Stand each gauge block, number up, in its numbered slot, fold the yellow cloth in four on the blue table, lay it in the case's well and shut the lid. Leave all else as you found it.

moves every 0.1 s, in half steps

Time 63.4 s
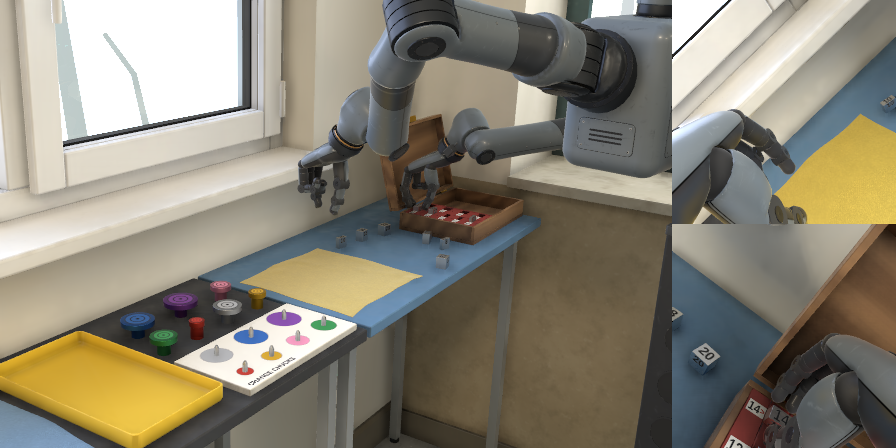C518 R552638737495600499417497556022t516527623i525566625m506566625r487541567e665583724 L497615643499600500574501433018t516478624i526429625m506456575r487460567e528521549

R505466496i500501500m500503501
R513464470500498500500m500501500e513486509
R526474438501496498500t501499500
R534490419501496498500
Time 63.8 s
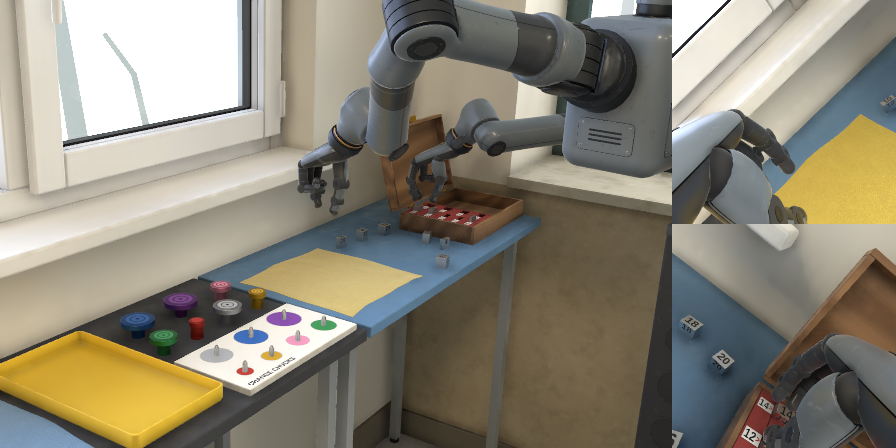C518 R556632728496600499416497554023t517527623i525567625m506568625r487541567e669581725 L497615643499600500574501433018t516478624i526429625m506456575r487460567e528521549

R534500412501494498500t500498500i500501499
R526506409499494497500t500498500i500502499m500501499
R515506404499492497500i500502500m500501500
R502506402499492497500t500498500i500503500m500502500e483522483
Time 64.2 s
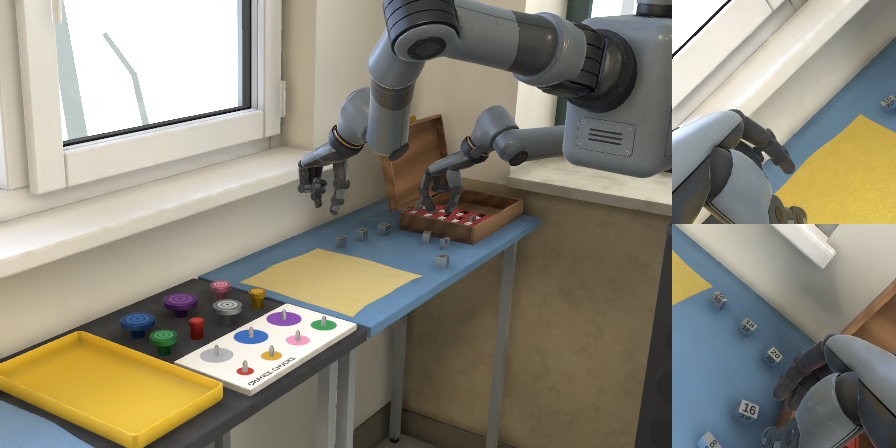C518 R561633708497600499413498550027t517525623i525569624m506568625r487541567e672586721 L498615643499600500574501433018t516478624i526429625m506456575r487460567e528521549

R491506404499492497500t500498500m500502500e468524483
R488506404501490498500t500497500i500502500m500503500e463528479
R492508402501490498500t500498500e465530473
R498506404501490498500t500498500i500502500m500502500e468528473
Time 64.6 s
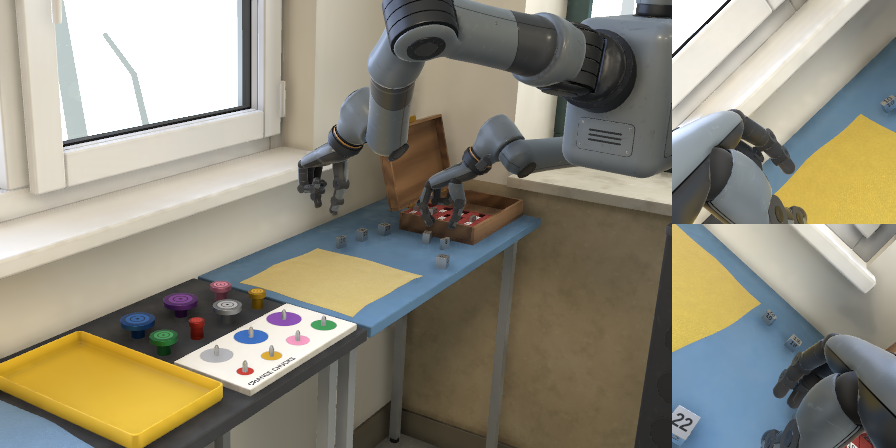C518 R560634689498600500411498545032t517523623i526570624m506571625r487541567e665592717 L497615643499600500574501433018t516478624i526429625m506456575r487460567e528521549

R505506409499492497500t500498500i500502500e470526472
R506504424498494499500i500502500m500502500e478520475
R506502446500496500500m500501500
R503502471
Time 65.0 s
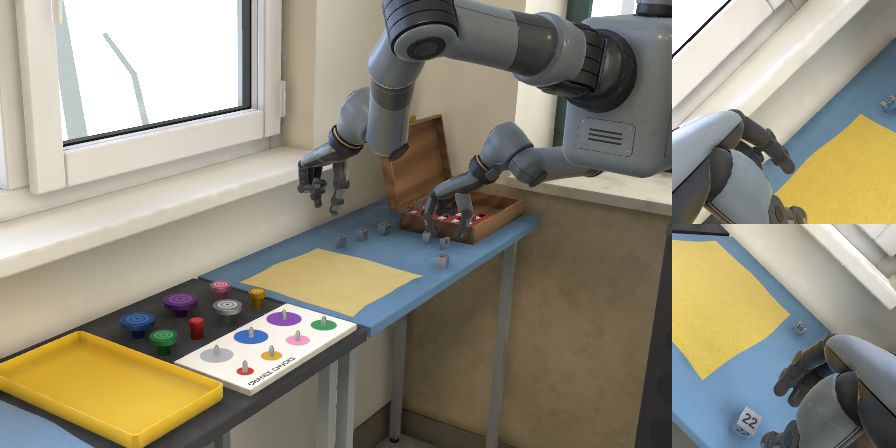C518 R561636672499600500409499540035t517521623i526573624m506573625r487541567e660597711 L497615643499600500574501433018t516478624i526429625m506456575r487460567e528521549

R501502491
hold
hold
R497512498
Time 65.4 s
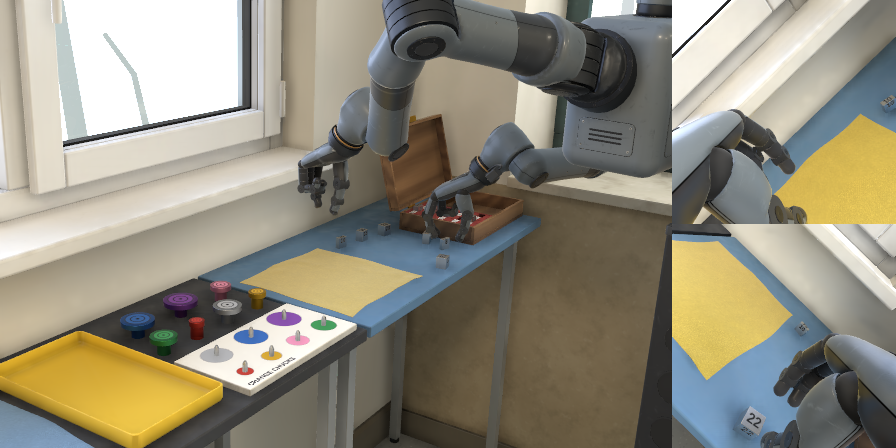C518 R561636671499600500409499540035t517521623i526573624m506573625r487541567e659597711 L497615643499600500574501433018t516478624i526429625m506456575r487460567e528521549

R495526494
R492540490501500503500t500504500i500499500m500498500r500500499
R492548490t500502500r500499500
R496542495501500503500t500504500i500498500m500498500
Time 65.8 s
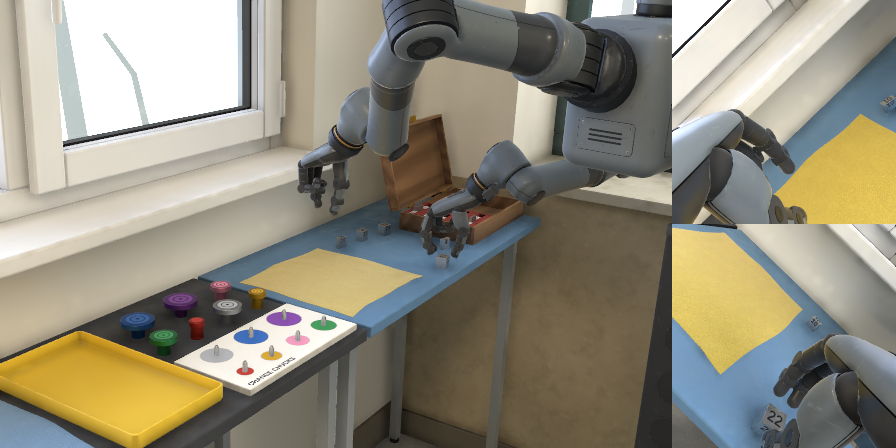C518 R559645669498600501409498541032t517523623i526572624m506571625r487540566e659599708 L497615643499600500574501433018t516478624i526429625m506456575r487460567e528521549

R498528499t501512498i500494499m500494498r500500498
R500514500t500501500i500501500m500499500r500501500
Rt500497500i500500501r500500501
Rt500494501i500501501
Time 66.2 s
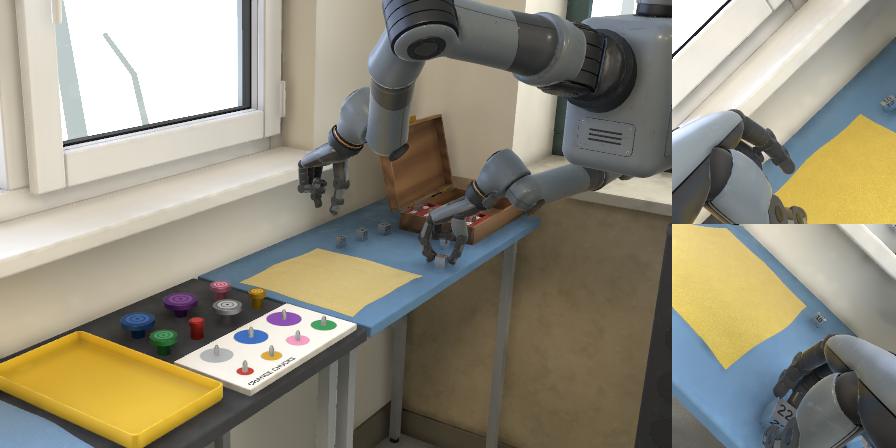C518 R559648669498600501409497541027t517527623i526571624m506569624r487540566e660600707 L497615643499600500574501433018t516478624i526429625m506456575r487460567e528521549

Rt500500501i500498500m500498500
Rt500504501i499494500m500495500
Rt500505500
Rt500506500i499495500m500495500
